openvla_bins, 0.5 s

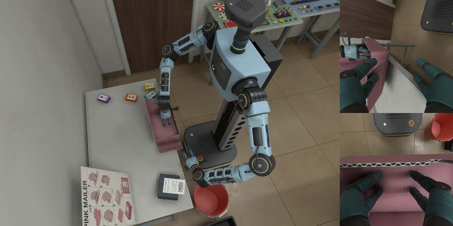R -30 47 1380, 1 53 85, 23 83 -51, 54, tips 19 -35 131, 19 35 132, -19 35 131, -19 -36 131. L 101 246 1215, -26 -38 89, 31 84 45, 74, tips 18 46 131, 19 -45 131, -19 -44 131, -19 44 131. Base. Camera 2016, -1 -53 -85

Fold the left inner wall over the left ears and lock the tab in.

128 128 128 128 128 128 128 128 128 128 128 129 128 128 128 128 128 128 128 111 68 137 126 127 141 57 128 111 126 128 154 122 128 159 123 128 102 122 128 128 128
